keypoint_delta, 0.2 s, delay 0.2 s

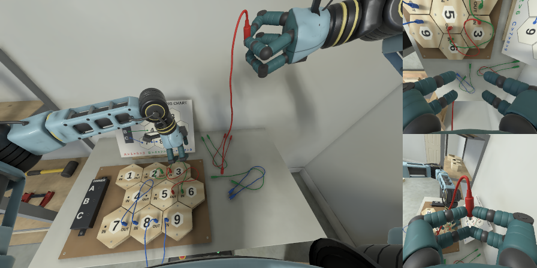R 79 89 309, -93 29 21, 12 -30 95, 5, tips 19 -10 108, 19 11 107, -19 5 107, -19 -5 107. L -70 417 283, 23 97 2, -9 0 100, 40, tips 19 28 112, 19 -28 112, -19 -28 112, -19 28 112. Base. Head -5 48. Camera 671, 0 74 67, 100 0 0

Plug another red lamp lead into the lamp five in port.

R500500500501498505499501495t500507495i500488491m500491492r500509492 L500500500501500495500500504t500500500i500500500m500500500r500500500 B500500500
